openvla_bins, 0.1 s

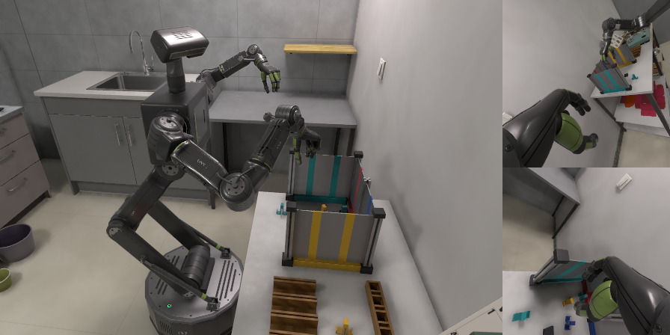R 194 -36 1163, 10 88 46, 68 -40 62, 47, tips 15 16 124, 24 78 125, 6 78 125, -10 41 66, -21 39 59. L 97 -378 1561, 19 96 22, -52 -9 85, 44, tips 15 -17 124, 23 -76 125, 6 -76 125, -10 -40 66, -21 -39 60. Base. Camera 793, 0 -87 -50

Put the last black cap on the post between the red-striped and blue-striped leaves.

128 143 127 130 139 136 126 128 128 128 128 128 128 128 128 128 128 128 128 128 128 128 128 128 128 128 128 128 119 128 128 128 128 128 128 128 128 128 128 128 128 128 128 128 128 128 128
